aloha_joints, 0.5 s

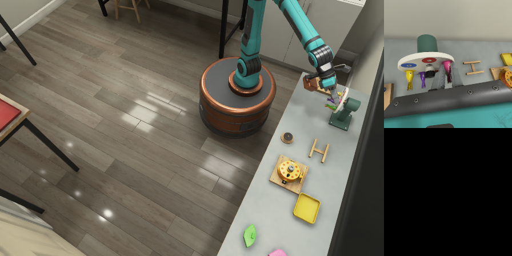R joints 39 -10 117 20 27 121, 578 -380 969, 66 -34 -67, -6 -91 40, 15. Base. Camera 331 -1342 1952, -26 46 -85, 89 45 -3
[0.686, -0.174, 2.037, 0.355, 0.478, 2.105, 0.13, 0.000, 0.000, 0.000]

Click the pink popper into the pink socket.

[0.697, -0.181, 2.051, 0.432, 0.458, 2.031, 0.27, 0.001, 0.000, 0.002]
